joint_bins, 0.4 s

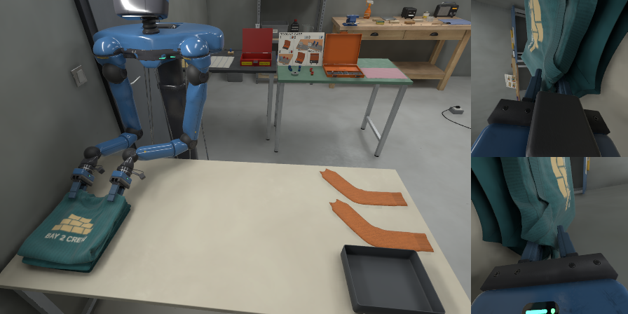R joints 10 -6 115 15 -45 75, 591 -266 66, 91 2 -40, 40 1 91, 32. L joints -44 11 96 -45 -57 -42, 588 -84 66, 91 -5 -41, -41 2 -91, 32. Torso joints 546. Base. Camera 1289 573 907, -78 -12 -62, -13 99 -3

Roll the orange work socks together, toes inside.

133 106 153 133 124 123 88 113 113 153 122 111 131 94 128 128 128 128
